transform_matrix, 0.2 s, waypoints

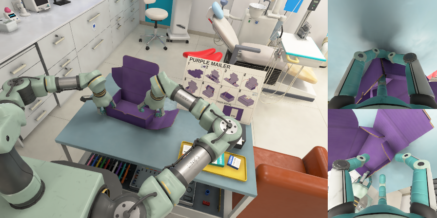R 566 -158 145, 36 21 -91, -93 1 -37, 66, tips 0 -41 146, 35 21 146, -35 21 146. L 601 84 30, 20 -5 -98, 65 75 10, 6, tips 0 11 142, 9 7 139, -8 -6 142. Base. Camera -115 -286 809, 72 7 -69, 18 -98 9
right matrix: 0.069 -0.929 0.362 0.566 -0.977 0.011 0.214 -0.158 -0.203 -0.369 -0.907 0.145; gripper: 0.066; thumb: 0.000 -0.041 0.146; index: 0.035 0.021 0.146; middle: -0.035 0.021 0.146
left matrix: -0.728 0.655 0.203 0.601 0.660 0.749 -0.048 0.084 -0.184 0.100 -0.978 0.030; gripper: 0.006; thumb: 0.000 0.011 0.142; index: 0.009 0.007 0.139; middle: -0.008 -0.006 0.142
base: 0.000 0.000 0.000

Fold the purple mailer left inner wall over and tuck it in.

right matrix: -0.112 -0.946 0.305 0.579 -0.975 0.163 0.150 -0.154 -0.192 -0.280 -0.941 0.143; index: 0.036 0.021 0.146
left matrix: -0.730 0.653 0.203 0.601 0.659 0.750 -0.045 0.084 -0.182 0.101 -0.978 0.029; gripper: 0.012; thumb: 0.002 -0.008 0.129; index: -0.013 0.007 0.126; middle: 0.002 0.019 0.129
base: 0.000 0.000 0.001
